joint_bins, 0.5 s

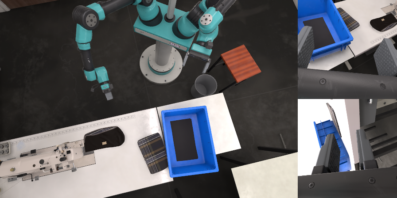R joints 12 59 87 106 40 112, 748 -153 141, 69 64 -33, -24 -23 -94, 28. L joints -12 -8 128 57 -23 108, 488 289 551, 95 3 -31, 3 -100 -3, 94. Camera 882 216 1323, -20 -9 -98, -40 92 0

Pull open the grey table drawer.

126 182 73 165 140 109 77 128 128 128 128 128 128 255
